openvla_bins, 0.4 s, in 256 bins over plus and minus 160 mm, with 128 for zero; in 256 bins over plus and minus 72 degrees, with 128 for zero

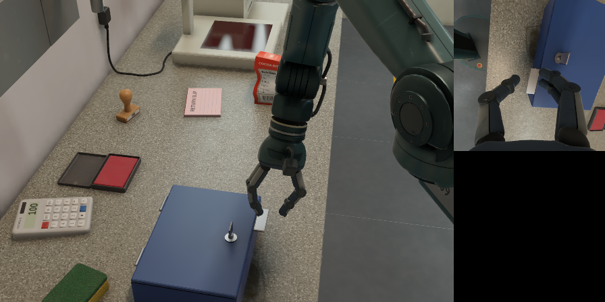R 75 95 937, -16 94 31, -98 -13 -13, 28, tips 0 -22 122, 10 21 123, -10 21 123. Camera 753, -1 -80 -60

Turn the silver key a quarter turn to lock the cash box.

102 125 109 144 147 121 67 128 128 128 128 128 128 128 128 128
